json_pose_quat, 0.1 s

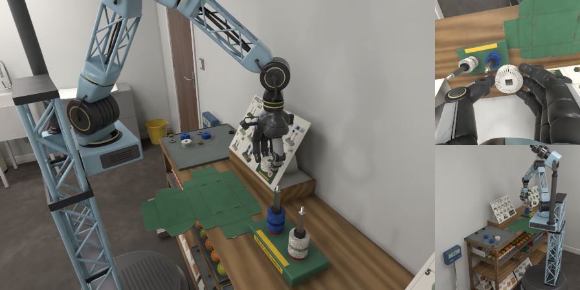R 469 -503 286, 0 1 -100, 39 92 1, 52, tips 0 -36 176, 30 30 177, 0 39 178, -30 30 177. Base. Camera -86 -1053 740, 48 75 -45, 83 -56 -5
{"arm": {"position": [0.469, -0.503, 0.286], "rotation": [0.003, -0.198, -0.980, -0.004], "gripper": 0.052, "thumb": [0.000, -0.036, 0.176], "index": [0.030, 0.030, 0.177], "middle": [0.000, 0.039, 0.178], "ring": [-0.030, 0.030, 0.177]}, "base": [0.000, 0.000, 0.000]}

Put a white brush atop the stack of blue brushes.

{"arm": {"position": [0.456, -0.547, 0.282], "rotation": [0.004, -0.168, -0.986, 0.002], "gripper": 0.037, "thumb": [0.000, -0.031, 0.175], "middle": [0.000, 0.028, 0.176]}}
